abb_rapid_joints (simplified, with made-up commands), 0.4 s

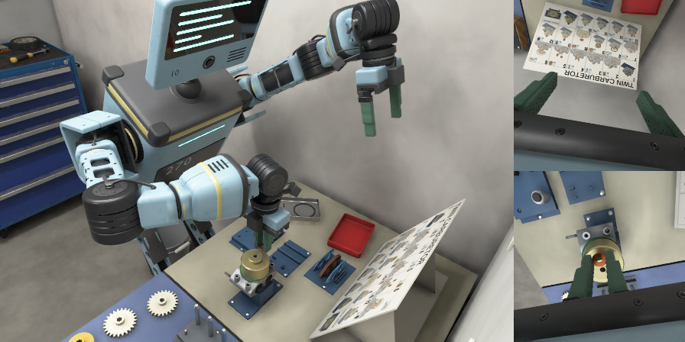R joints 131 27 -96 102 -79 88 -17, 486 -91 166, 0 0 -100, 100 0 0, 18. L joints 153 9 -84 44 -85 106 -144, 622 126 473, 32 0 -95, 0 100 0, 110. Torso joints 384. Base. Camera 894 -598 833, -54 62 -57, 74 67 3
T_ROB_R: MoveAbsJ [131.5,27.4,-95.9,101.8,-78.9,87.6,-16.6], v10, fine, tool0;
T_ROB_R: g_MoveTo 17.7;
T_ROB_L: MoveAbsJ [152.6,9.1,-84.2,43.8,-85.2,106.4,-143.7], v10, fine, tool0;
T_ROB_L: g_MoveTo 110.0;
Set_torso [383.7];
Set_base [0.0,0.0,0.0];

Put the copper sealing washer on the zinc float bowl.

T_ROB_R: MoveAbsJ [131.2,31.4,-96.1,104.0,-79.4,87.9,-18.2], v80, fine, tool0;
T_ROB_R: g_MoveTo 0.0;
T_ROB_L: MoveAbsJ [152.7,9.1,-84.3,43.9,-85.2,106.4,-143.6], v10, fine, tool0;
Set_base [0.0,-0.2,0.0];
